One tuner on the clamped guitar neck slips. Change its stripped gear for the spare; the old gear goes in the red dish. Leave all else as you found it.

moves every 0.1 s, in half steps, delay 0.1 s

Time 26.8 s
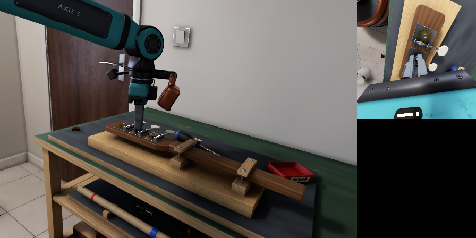C517 R480557410500600500487500599007

R500500500500342498500
R500500500500342500500
R499500502500342500500
R498500501500344500500
R498500501500344500500
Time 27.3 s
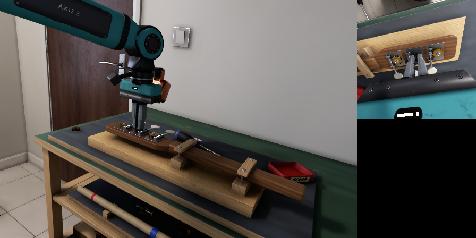C517 R480557410500600499408500539007

R499500503502344499500
R498500502502344500500
R498500502500344500500
R497500501500344500500
R499500502500344500500
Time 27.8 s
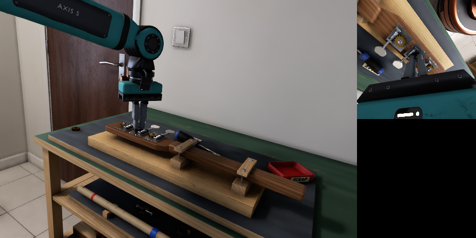C517 R480557410501600500419500441007

R499500501500344500500
R498500501500344500500
R496500502500342500500
R496500501500350500500
R496500500500388500500
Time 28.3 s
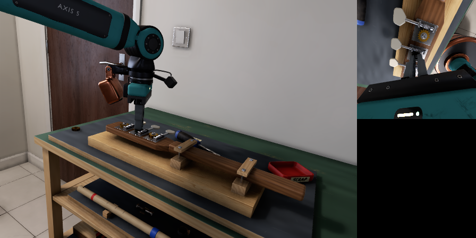C517 R480557410500600500509500400007

hold
R497500501
R497500501500490500500
hold
hold
